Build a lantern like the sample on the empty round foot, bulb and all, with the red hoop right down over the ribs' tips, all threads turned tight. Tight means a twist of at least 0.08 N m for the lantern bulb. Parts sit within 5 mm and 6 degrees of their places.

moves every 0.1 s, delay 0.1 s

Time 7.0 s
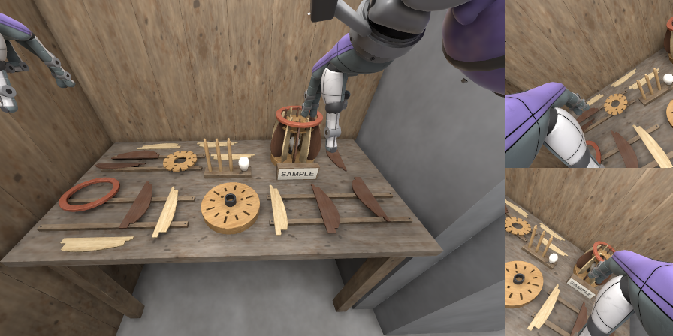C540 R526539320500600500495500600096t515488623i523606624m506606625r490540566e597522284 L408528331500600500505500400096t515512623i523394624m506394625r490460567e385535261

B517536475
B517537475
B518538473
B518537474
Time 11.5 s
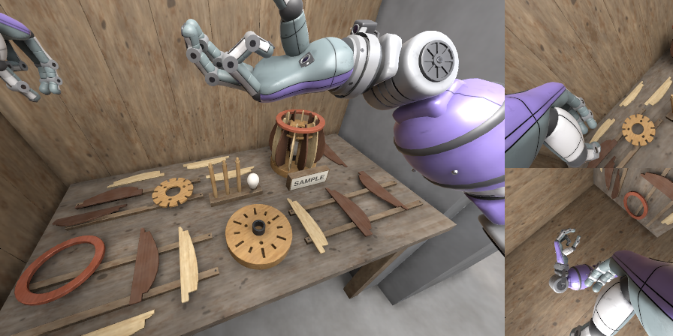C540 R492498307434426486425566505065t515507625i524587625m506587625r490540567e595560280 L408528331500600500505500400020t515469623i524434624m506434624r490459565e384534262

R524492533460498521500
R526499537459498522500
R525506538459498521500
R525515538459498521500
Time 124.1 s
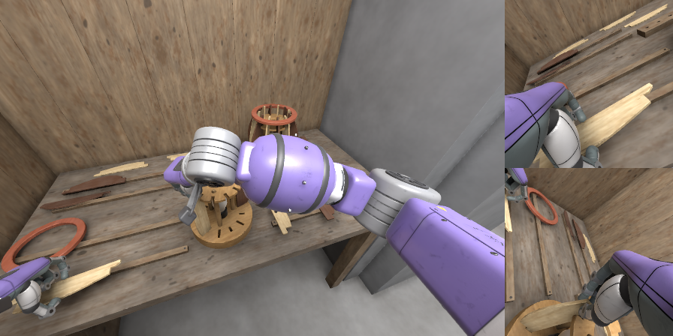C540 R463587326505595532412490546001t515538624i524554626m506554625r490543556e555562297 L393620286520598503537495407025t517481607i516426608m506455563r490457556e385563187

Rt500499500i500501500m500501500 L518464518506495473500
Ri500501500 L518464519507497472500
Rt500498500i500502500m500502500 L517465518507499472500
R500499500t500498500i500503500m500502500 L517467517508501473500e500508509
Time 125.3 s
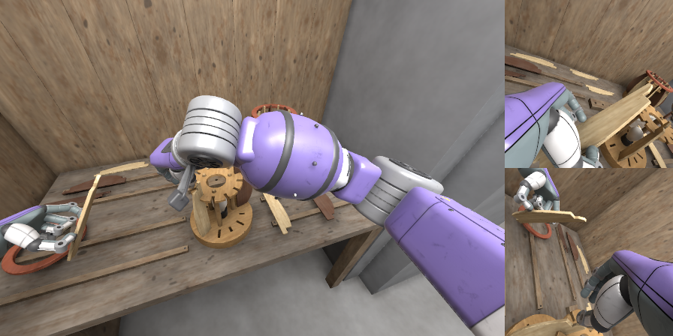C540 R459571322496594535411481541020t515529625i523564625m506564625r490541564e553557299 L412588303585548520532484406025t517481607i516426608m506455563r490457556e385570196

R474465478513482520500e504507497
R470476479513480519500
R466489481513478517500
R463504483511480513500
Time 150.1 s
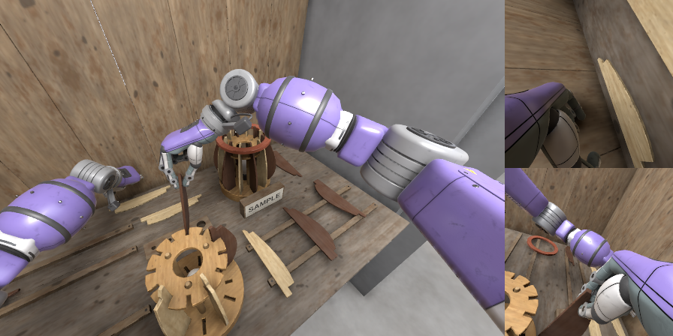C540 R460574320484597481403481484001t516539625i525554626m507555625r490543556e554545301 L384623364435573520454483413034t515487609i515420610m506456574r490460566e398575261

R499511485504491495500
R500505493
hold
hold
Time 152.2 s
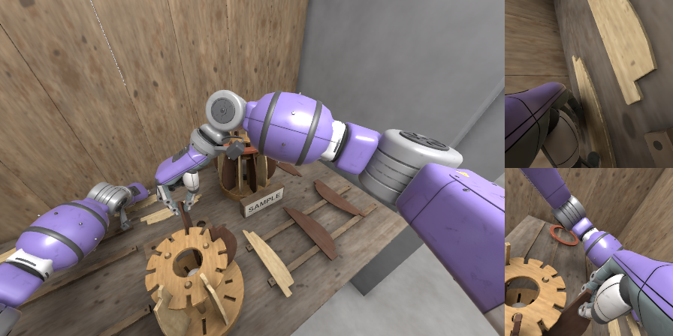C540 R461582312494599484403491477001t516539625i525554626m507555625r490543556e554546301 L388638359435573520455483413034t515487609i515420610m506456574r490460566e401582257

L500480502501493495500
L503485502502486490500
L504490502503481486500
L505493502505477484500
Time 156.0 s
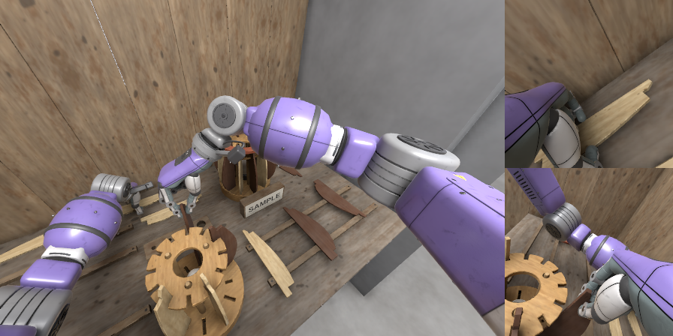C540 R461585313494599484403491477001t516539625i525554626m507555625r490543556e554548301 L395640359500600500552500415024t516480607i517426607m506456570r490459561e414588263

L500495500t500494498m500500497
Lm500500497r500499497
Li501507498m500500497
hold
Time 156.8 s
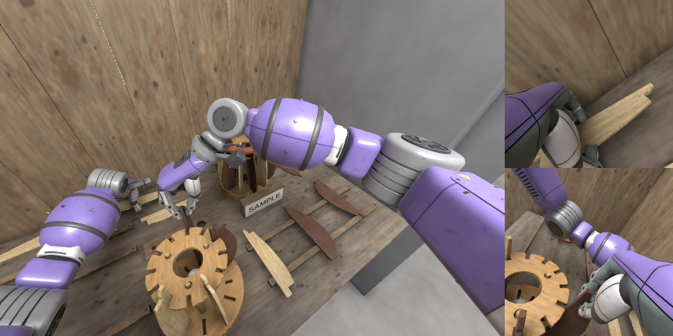C540 R461585311494599489403492477001t516539625i525554626m507555625r490543556e555548301 L396635359500600500552501415024t516480606i517426608m506455564r490458556e413588263

R504504486508500502500e515497498 L503464484517506503500e478511459
R502505489505500502500 L504462478524506503500
R501505494503500501500t502513496i498493498m499495498 L506460475528506502500
R501505498t501504499i499498499m500498499 L511460472528506500500
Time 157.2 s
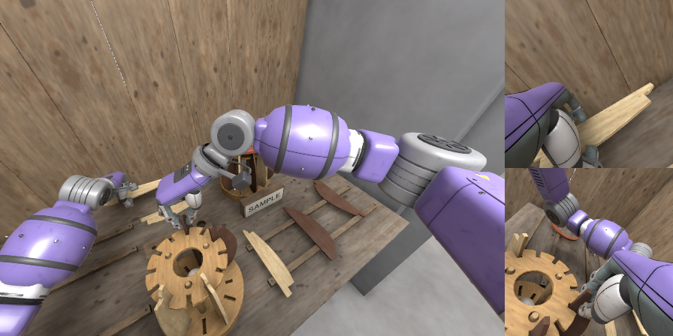C540 R462587307491600498403491477001t516539625i525554626m506556626r490543556e561547300 L396620354496597523546522414024t516480606i517426608m506455564r490458556e405592248

Rt500499500i500501500m500501500 L516458469528507498500
Rt500499500 L521464470524509496500
Rt500499500i500502500m500502500 L524471472519510495500
R499499501t500498500i500502500m500503500 L522481478513509496500
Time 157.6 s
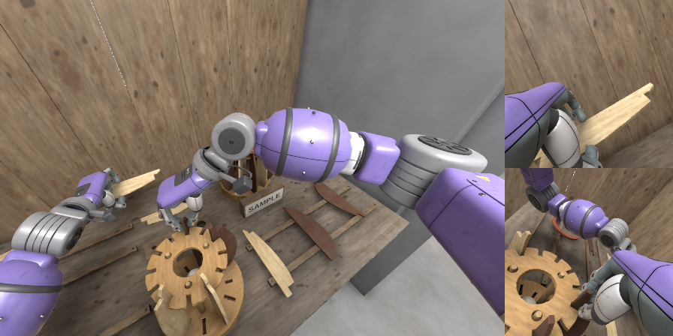C540 R463588306491600499403491477005t515537625i525556626m506557626r490543556e562548300 L405601342505578562537556426024t516480606i517426608m506455564r490458556e403596224

R500496501t500495499i500506499m500506499r500499501 L516489485508507498500
R500486500t500494499i500506499r500499505 L509495493504504499500
R500477501499501500500t500499500i499501500m500499500r500497506 L503498498501502499500
R500474504498506501500t500496500i499504500m500503500r500498507
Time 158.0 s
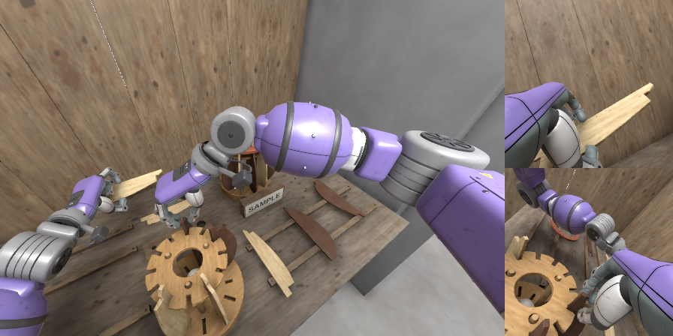C540 R463583306491600499403491477015t515532624i525562625m506562625r490542559e561546300 L411596336512571569532563429024t516480606i517426608m506455564r490458556e403596214

R501478507496512502500r500499505 L499501500
R502489512492520503500m500503500e511493499
R502498517490527504500t500499500i500501500r500500502
R502502518488530505500
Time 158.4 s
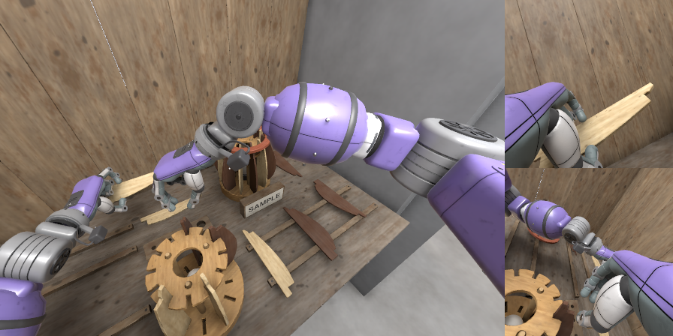C540 R463576310487599493401487501020t515529624i524565625m506564625r490540565e564542300 L411596336513571569532563429024t516480606i517426608m506455564r490458556e403596213

R501502517487530506500
R501503514485530506500
R500504513484529507500
R499504513483528507500
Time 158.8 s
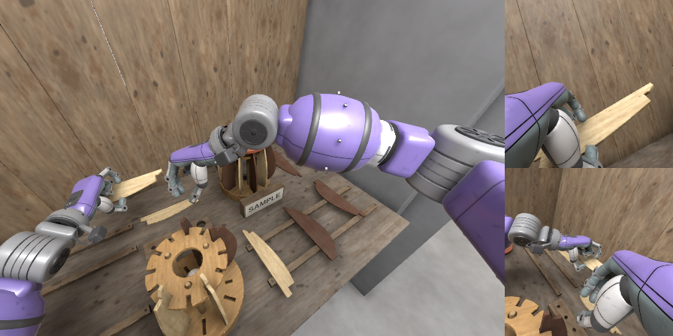C540 R463577317472594481414484548020t515529625i524564625m506564625r490540566e570543298 L411596336513571569532563429024t516480606i517426608m506455564r490458556e403596213

R498504512482527508500e504508497
R497504512481526508500
R496505512480526508500
R494505512479526509500
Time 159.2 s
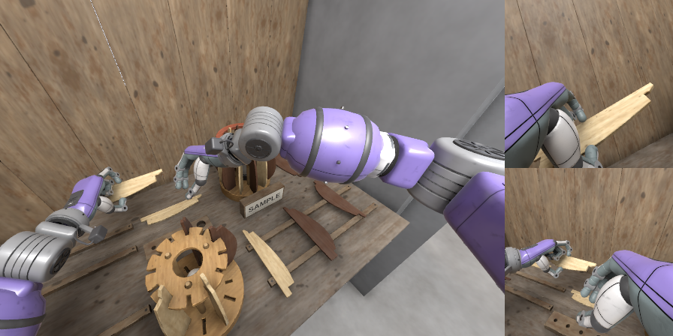C540 R461578322452583471442494581020t515529625i524564625m506564625r490540566e572547297 L411596336513571569532563429024t516480606i517426608m506455564r490458556e403596214

R492505512479525509500
R491506513478525509500
R490506514477524508500
R489506515477523507500
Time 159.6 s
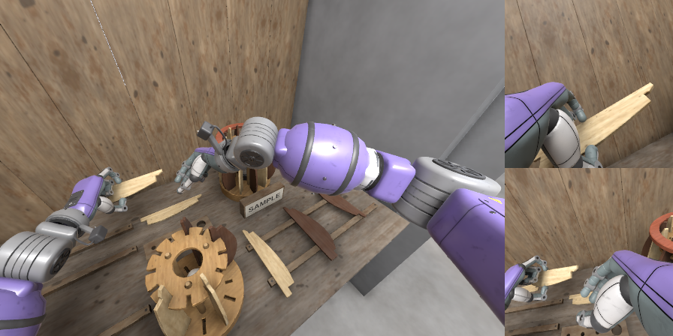C540 R457580327430565469475518595020t515529625i524564625m506564625r490540566e569555296 L411596336513571569532563429024t516480606i517426608m506455564r490458556e403596214

R486507516476523507500e481510501 Lt501494500i501507497m500500499r500499500
R485508518476522507500e478507502
R484508520476522506500
R484507520477521505500
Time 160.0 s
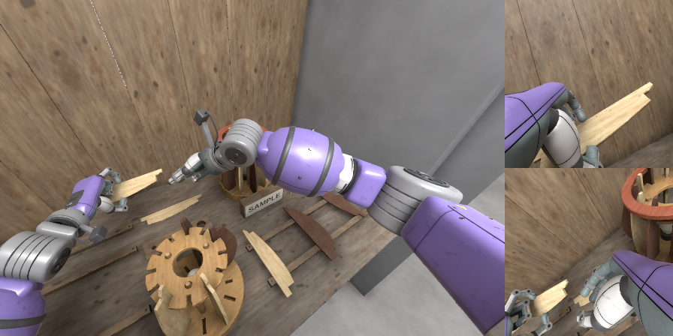C540 R451582334416548474500548588020t515529625i524564625m506564625r490540566e560560297 L411596336513571569532563429024t517480607i517426608m506455563r490457556e403596214

R484506518479518504500
R487505514484514503500
R492504509490509501500
R497501504495504500500
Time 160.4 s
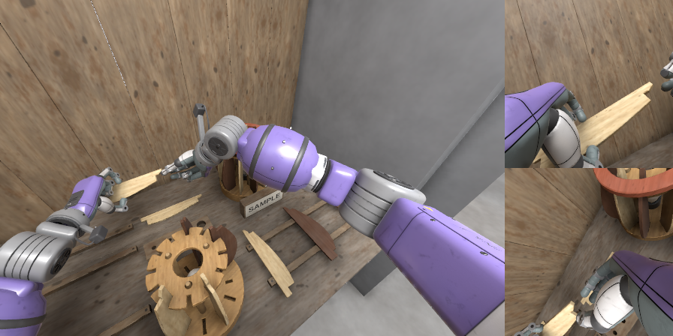C540 R444585343408536486518574565020t515529625i524564625m506564625r490540566e549562297 L411596336513571569532563429024t517480607i517427607m506455563r490457556e403596214

R499500501499501500500
hold
hold
R493502498503500501500
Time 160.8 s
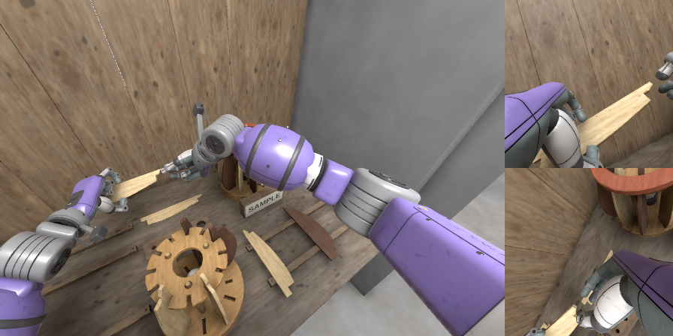C540 R443585344407535487520576562020t515529625i524564625m506564625r490540566e547562297 L411596336513571569532563429024t517480607i517427607m506455563r490457556e403596214

R486504495504500501500
R483505494503499500500
R483504496t500504500i500497500m500497500
R484504497t500506500i500495500m500495500e488498500
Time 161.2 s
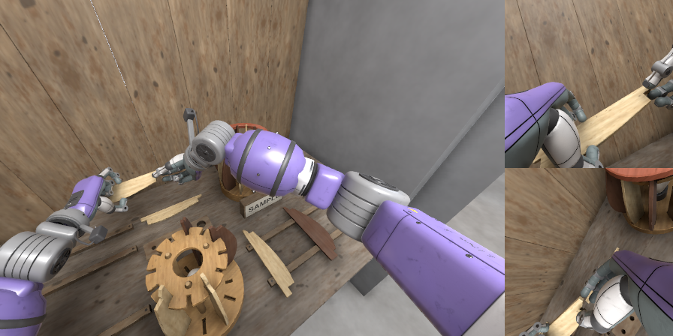C540 R437587342407535487519573566020t515529625i524564625m506564625r490540566e544563297 L411596336513571569532563429024t517480607i517427607m506455563r490457556e403596214

R487504497i500495500m500495500
R492502498t500505500i500495500m500495500
R498501500t500505500i500495500m500495500
Rt500505500i500495500m500495500
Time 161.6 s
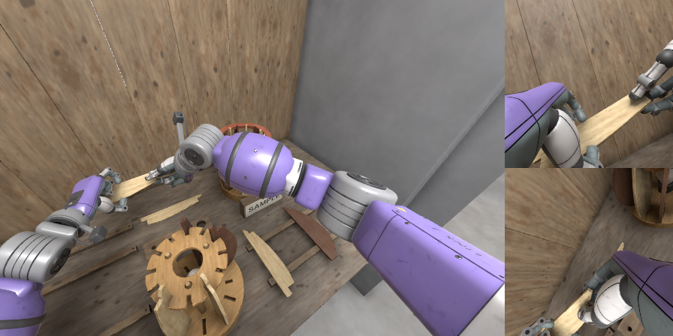C540 R433588341407535487519573566009t515535625i524559625m506559625r490540566e539563297 L411596336513571569532563429024t517480607i517427607m506455563r490457556e403596214

Rt500505500i500494500m500495500
Rt500502499i500498499m500499499
Rt500508497i499497498m500497498r500500499 Lt500495498i501505498
Rt501514495i498496498m499495497r500500497 Lt500498500i500502500
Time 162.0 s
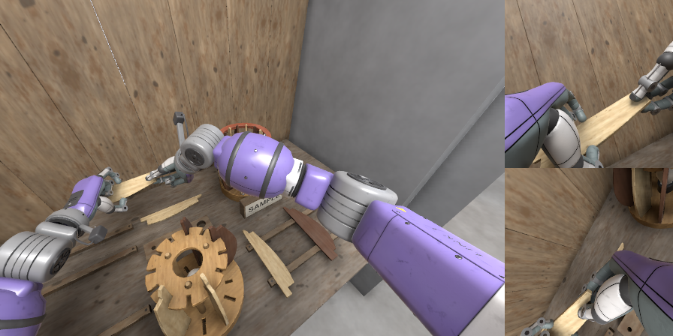C540 R433588341407535487519573566003t515537625i524555626m506555626r490540566e539563297 L411596336513571569532563429024t517480607i517427607m506455563r490457556e403596214

Rt502516494i498493498m499493497 Lt500501500i500499500
Rr500500497 Lt500502500
Ri499492497r500500497 Lt499502500i500498500
Rt501514495 Lt499503500i499497500
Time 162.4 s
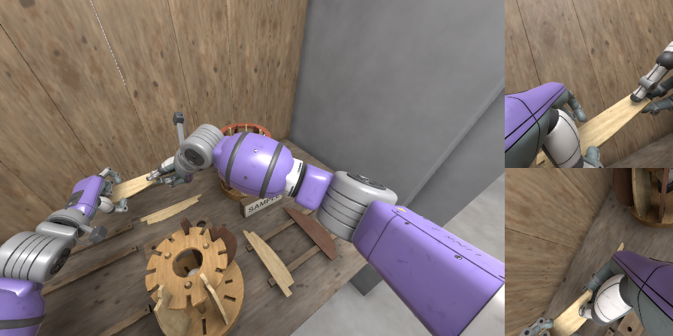C540 R433588341407535487519573566001t515539624i523555626m506555625r490540562e539563297 L411596336513571569532563429026t517482607i517426607m506455563r490457556e403596214

Rr500500497 Lt499506503i499494503m500500502r500501501
Lt499505503m500501506r500501505
Rt502515495r500501497 Li499497503m500502507r500503507
Lm500501507r500502507
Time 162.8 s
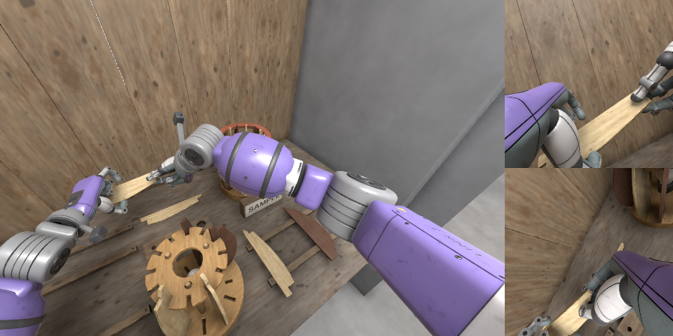C540 R433588341407535487519573566001t515539624i524554625m506555625r490540559e539563297 L411596336513571569532563429034t516487610i516420610m506456567r490458559e403596214

Lm500500506r500501505
Rr500501499
L500499498
L498492492r500500501
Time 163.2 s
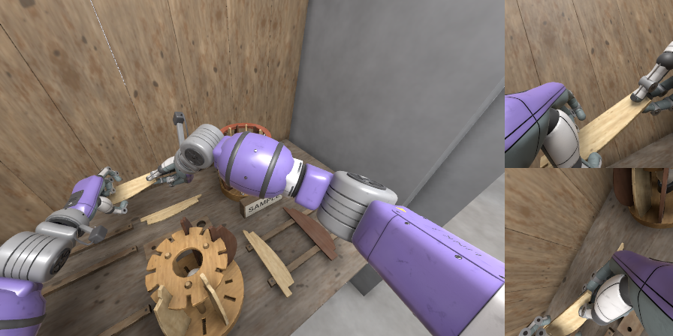C540 R433588341407535487519573566001t515538625i524554625m506555625r490542557e539563297 L411596336513571569532563429034t515488610i515420611m506457574r490460565e403596214

R501499500501500500500r500501499 L495485485499500501500
R505497502505496500500 L485485483494499505500
R510494505510491499500 L473490484489498510500t500499500
R516491509514486497500 L461499488483498516500t500499499i500500499
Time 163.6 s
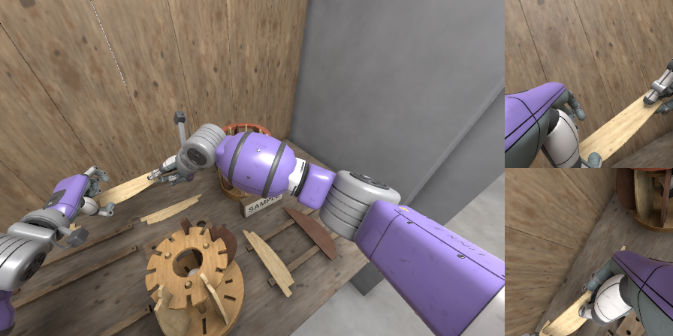C540 R434587342408536485516569571001t515538625i524554625m506555625r490543556e540563297 L406591330508576564530560426035t516488610i515420611m506457574r490460566e398591210

R520487511517483497500 L452508491478498521500
R523484512519481497500 L448514495477499523500e463445510
R523483511520481496500 L449518498478500522500
R524481510520481495500 L449523499479500521500
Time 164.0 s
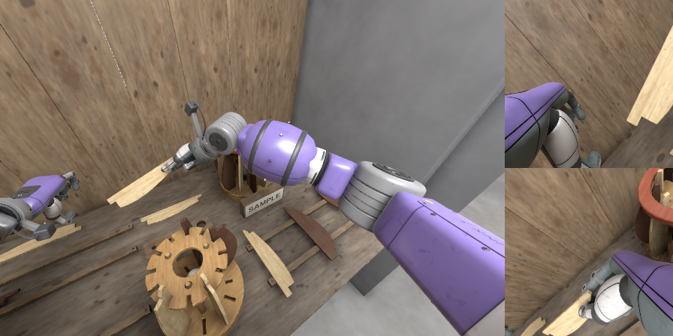C540 R444582346416547473498547588001t515538625i524554625m506555625r490543556e548559298 L384596325481591538515541410034t516487609i515420610m506457574r490460566e382570211

R524481509520481495500 L450525500481500519500
R525480508520481495500 L449527500481500518500
R524480507519481494500 L449527500481500517500
R524481504519481493500e514485502 L449528500482500516500
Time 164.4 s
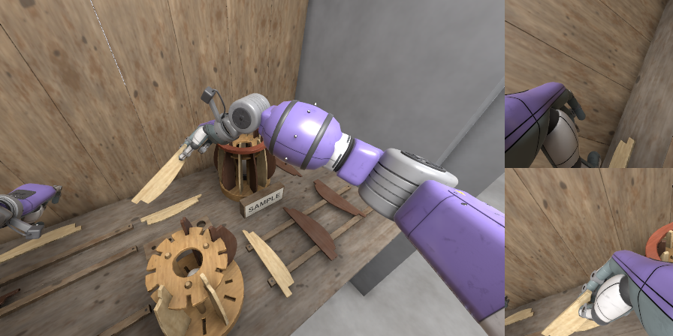C540 R455574349429562467475520595001t515538625i524554625m506555625r490543556e556554299 L360607324455588511507515401034t516487609i515420610m506457574r490460566e375556220

R523482502519480493500e514486501 L451529500483500514500
R521485498519480493500e512489500 L454528500484500511500
R520487495519480493500 L458525500486500509500
R519491491518479492500 L467520499489500507500
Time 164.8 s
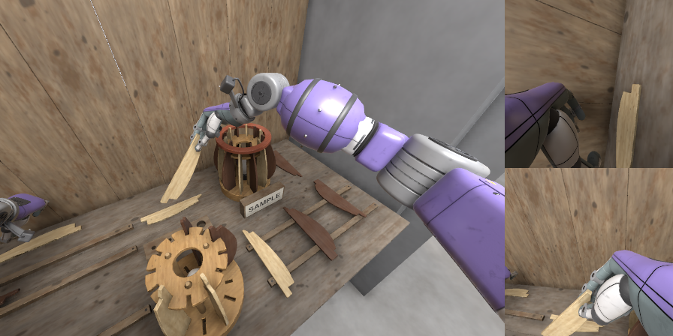C540 R464567350443576468452501588001t515538625i524554625m506555625r490543556e562548300 L340617323440580491506494400034t516487609i515420610m506457574r490460566e378562231

R517496487516479492500 L480514499493500505500
R516498482516479491500 L490508500
R513504478516479491500
R510511473515478492500
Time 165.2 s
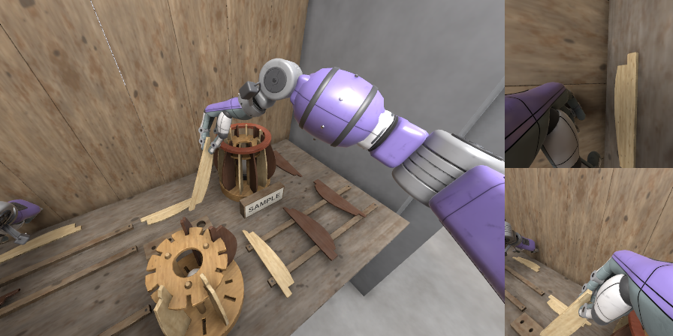C540 R472566344463590476426487566001t515538625i524554625m506555625r490543556e567546299 L329623322434573482507482402034t516487609i515420610m506457574r490460566e381566238

R507517467513477492500
R504519465511480492500e510503496
R501519465509483494500
R499515467506489496500
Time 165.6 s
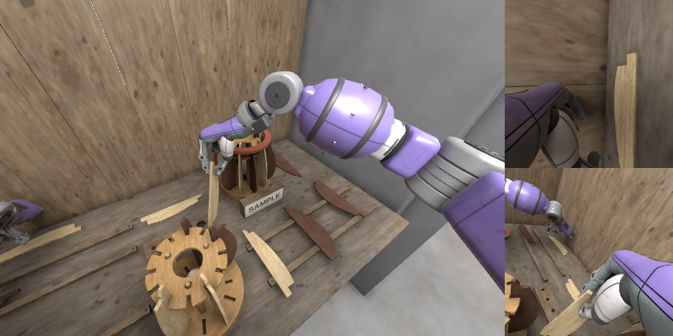C540 R476573329482598488407487533001t515538625i524554625m506555625r490543556e572548297 L330623322434573482507483402034t516487609i515420610m506457574r490460566e381567238

R496512470503494498500
R495509475
R495507479
R497504488
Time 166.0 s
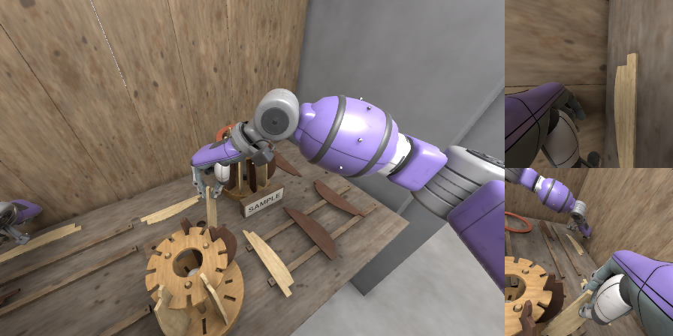C540 R475579317486599491404488525001t515538625i524554625m506555625r490543556e574550295 L330623322434573482507483402034t516487609i515420610m506457574r490460566e381567238

R499501497
hold
hold
R497504494499501496500 L500508500
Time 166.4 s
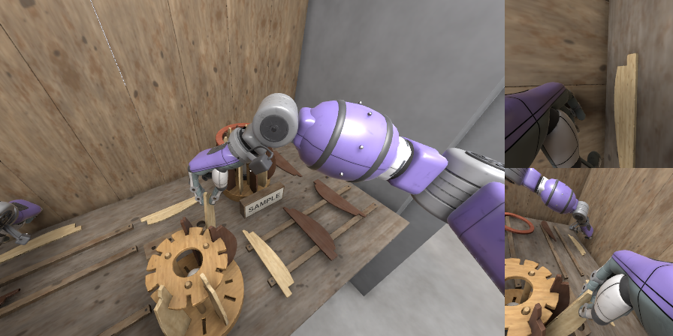C540 R475579315486599491404488525001t515538625i524554625m506555625r490543556e575551295 L330623322434573482507483402034t516487609i515420610m506457574r490460566e381567238

R495508490498502494500 L500517500
R497508493499502496500 L500522500
R499506498499501498500 L500523500
R500504500 L500519501
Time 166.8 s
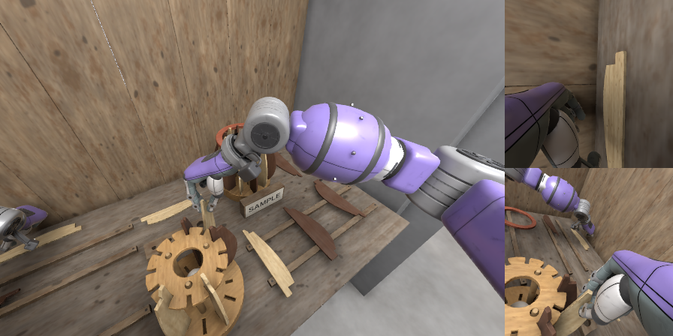C540 R474582312491599489404495527001t515538625i524554625m506555625r490543556e573551296 L330631322434573482507483402034t516487609i515420610m506457574r490460566e383569239

R500502500500500500500 L501515501
L500512500
L500511499
L500507499
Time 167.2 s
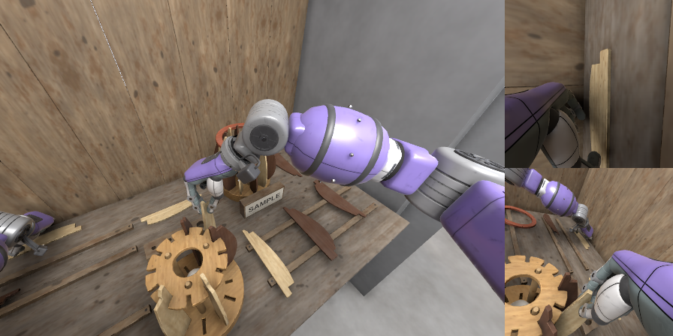C540 R473583312492599489404495528001t515538625i524554625m506555625r490543556e572551296 L330637323434573482507483402034t516487609i515420610m506457574r490460566e386573241

hold
L503500497
L505500493
L506500491
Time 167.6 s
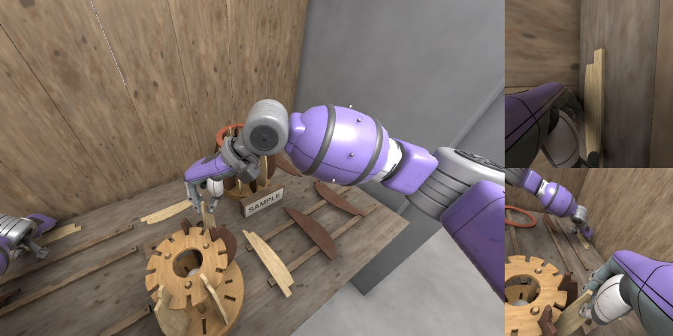C540 R473583312492599489404495527001t515538625i524554625m506555625r490543556e572551296 L331638321434573482507483402034t516487609i515420610m506457574r490460566e386574241

L505498492
L502489496
L500480501500499498500
L500479502504494493500
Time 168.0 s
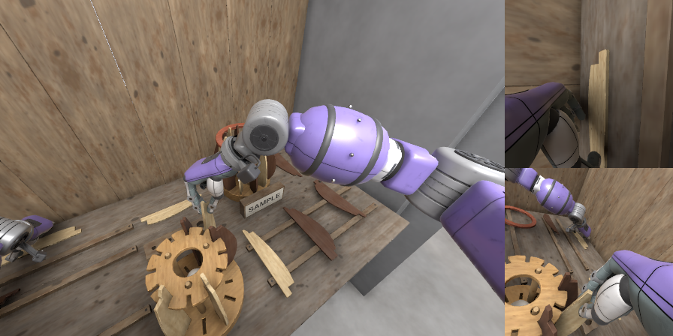C540 R473583312492599489404495527001t515538625i524554625m506555625r490543556e572551296 L332635319434573482507483402034t516487609i515419610m506457574r490460566e384572236

L501483503508488487500
L501489502511484482500
L502491502513482479500
L503493501514481478500
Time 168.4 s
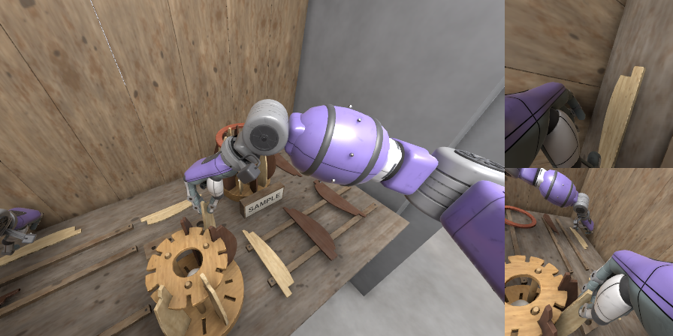C540 R473583312492599489404495527001t515538625i524554625m506555625r490543556e572551296 L333629320455588483524493403034t516487609i515419610m506457574r490460566e382569236

L503493501514481478500
L502494501513482480500
L501495501511485483500
L501497500508489487500
